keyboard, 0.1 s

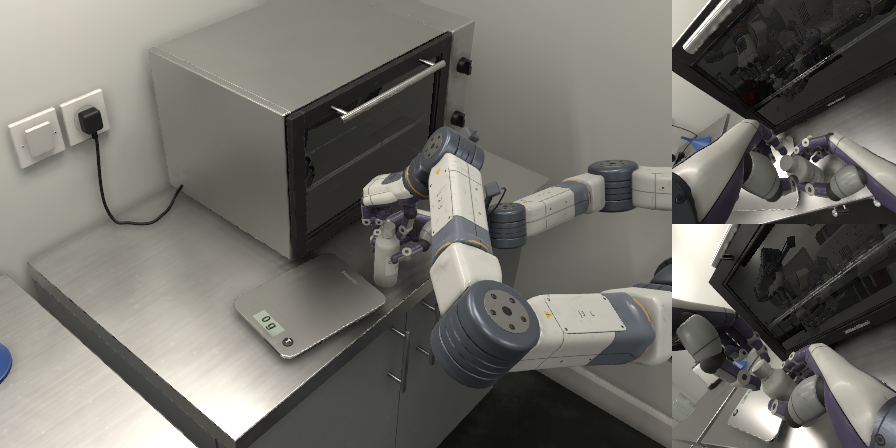R 92 836 984, -74 19 -64, -66 -8 75, 33, tips 17 22 124, 22 70 126, 4 70 125, -13 69 121, -28 66 109. L 91 785 981, -1 100 3, 84 2 -55, 19, tips 15 -23 125, 15 -71 125, 7 -44 74, -10 -40 66, -21 -39 59. Camera 909, 0 62 78, 100 0 0

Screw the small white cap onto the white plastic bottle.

R> x14 L> a1 w1 e1 x1
